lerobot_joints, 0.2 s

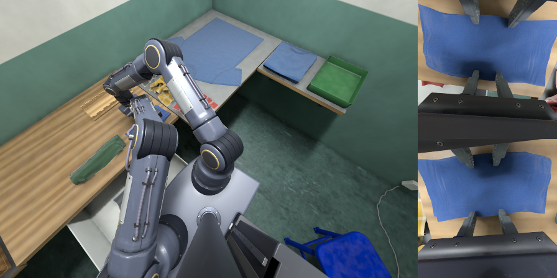R joints 9 61 17 69 -39 64 -157, 572 -194 846, -11 0 -99, 0 100 0, 46. L joints -68 87 -48 66 40 53 26, 469 -193 837, 13 1 -99, 1 -100 0, 34. Torso joints 542. Base. Head -55 66. Camera 8 -51 1532, 23 -33 -91, -82 -57 0
{"right_j1.pos": 9.2, "right_j2.pos": 60.7, "right_j3.pos": 17.1, "right_j4.pos": 69.4, "right_j5.pos": -39.1, "right_j6.pos": 64.3, "right_j7.pos": -157.4, "right_grip.pos": 42, "left_j1.pos": -67.6, "left_j2.pos": 87.1, "left_j3.pos": -48.0, "left_j4.pos": 65.9, "left_j5.pos": 39.6, "left_j6.pos": 52.8, "left_j7.pos": 26.0, "left_grip.pos": 31, "t1.pos": 542.0, "forward.pos": 0.0, "left.pos": 0.0, "turn_left.pos": 0.0, "pan.pos": -55.0, "tilt.pos": 66.0}

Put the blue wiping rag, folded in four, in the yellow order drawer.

{"right_j1.pos": 9.3, "right_j2.pos": 61.0, "right_j3.pos": 17.0, "right_j4.pos": 69.3, "right_j5.pos": -39.1, "right_j6.pos": 64.0, "right_j7.pos": -157.3, "right_grip.pos": 43, "left_j1.pos": -67.3, "left_j2.pos": 87.5, "left_j3.pos": -47.7, "left_j4.pos": 65.8, "left_j5.pos": 39.8, "left_j6.pos": 52.1, "left_j7.pos": 26.0, "left_grip.pos": 31, "t1.pos": 542.0, "forward.pos": 0.0, "left.pos": 0.0, "turn_left.pos": 0.0, "pan.pos": -54.8, "tilt.pos": 66.0}
